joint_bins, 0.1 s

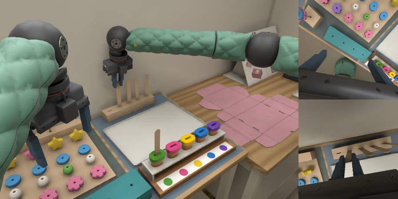R joints 86 29 -82 56 -105 84 -133, 1077 -301 158, 19 -7 -98, -35 -94 0, 18. L joints 93 34 -83 90 92 -99 56, 859 125 273, 0 0 -100, 0 -100 0, 110. Torso joints 691. Camera 519 324 601, 45 -71 -54, -85 -53 -1

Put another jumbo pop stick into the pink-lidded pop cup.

131 128 129 129 129 132 128 23 128 128 128 128 128 128 128 255 128
